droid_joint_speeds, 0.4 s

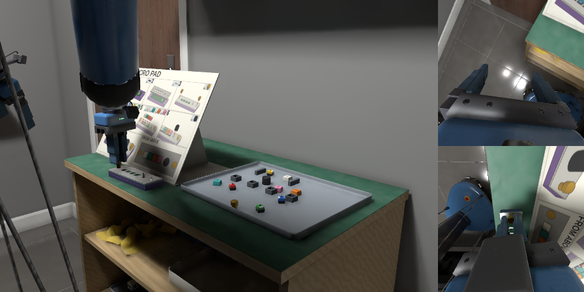R joints -35 26 70 0 -96 -40, 499 74 48, 0 0 -100, 96 -27 0, 14. L joints 20 -8 127 0 -91 150, 445 350 148, 44 16 -88, -12 -96 -24, 94. Torso joints 705. Camera -311 -495 329, 91 32 -25, 33 -94 0

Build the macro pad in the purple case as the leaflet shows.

[0.00, 0.00, 0.00, 0.01, 0.00, 2.13, 1.00, 0.00, 0.00, 0.00, 0.00, 0.00, 0.00, 0.00, 0.000]
